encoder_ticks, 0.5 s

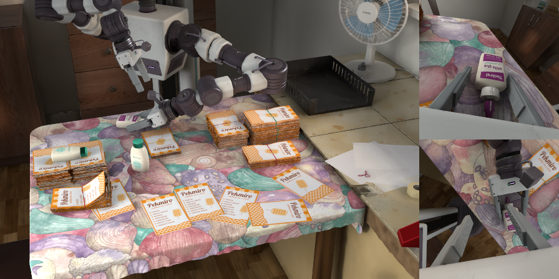R joints 118 -2 -79 102 -70 29 -83, 338 167 133, -13 33 -94, 94 34 -1, 73. L joints 43 81 -53 132 -29 17 -112, 408 160 13, 26 -87 -42, -96 -28 -1, 71. Torso joints 450. Camera 1708 1208 902, -75 -43 -50, -49 87 -2
3389,2025,1149,3207,1252,2378,1108,73,2540,2965,1449,3547,1723,2239,773,71,450

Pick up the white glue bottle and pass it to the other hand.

3390,2025,1150,3207,1251,2378,1108,73,2552,2997,1464,3558,1723,2266,799,72,450
